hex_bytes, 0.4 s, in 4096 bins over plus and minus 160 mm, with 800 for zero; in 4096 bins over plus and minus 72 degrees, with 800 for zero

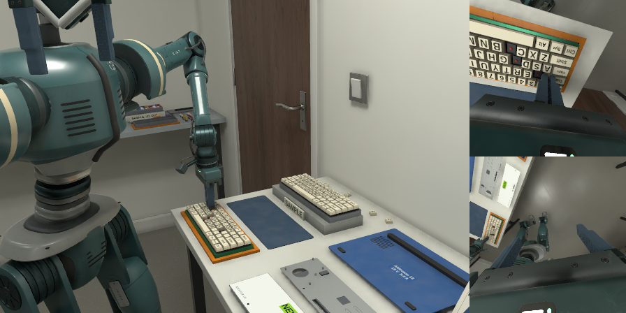R -206 49 572, 0 100 0, -41 0 -91, 110. L -108 557 1231, 0 100 1, -36 -1 93, 3. Base. Camera 599, -2 32 95, 100 6 0

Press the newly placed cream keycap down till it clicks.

800800800800800800000800802780800800800F0C800800800
